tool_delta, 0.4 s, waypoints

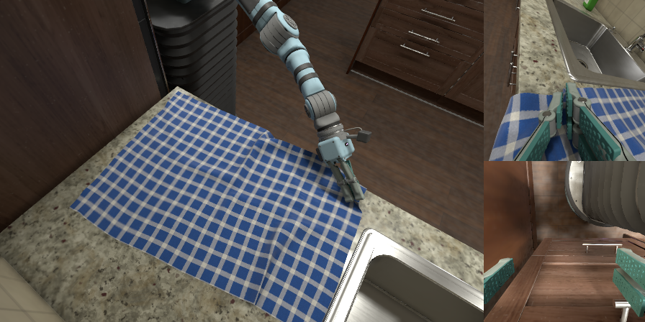R -544 790 1009, 0 100 0, 82 0 -57, 120. L 296 589 283, 37 48 -79, -66 -46 -59, 3. Camera 1527, 3 85 53, 100 -3 0

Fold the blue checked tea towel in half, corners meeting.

R500500500 L525534460517491512497
